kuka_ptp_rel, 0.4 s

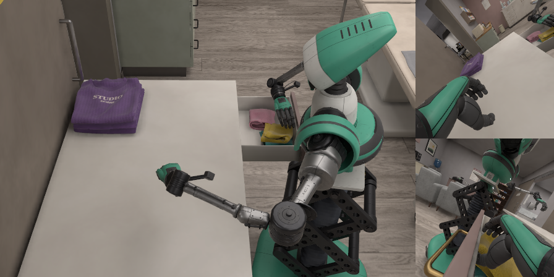R joints 22 74 -64 67 141 -100 -137, 177 -408 731, -38 46 -81, -21 80 56, 52, tips 15 14 124, 21 80 126, 4 80 125, -13 81 122, -27 83 109. L joints 59 78 -52 96 122 -59 -55, 504 313 976, 11 -19 -98, -49 84 -22, 47, tips 15 -16 124, 21 -77 125, 4 -78 125, -13 -78 122, -28 -80 109. Torso joints 253. Base. Camera 134 1310 2139, 19 -72 -67, -97 -26 1

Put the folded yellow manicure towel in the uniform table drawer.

R: PTP_REL {A1 -0.97, A2 0.86, A3 0.02, A4 2.90, A5 0.57, A6 2.07, A7 0.64}
R: GRIP(51.2)
L: GRIP(46.8)
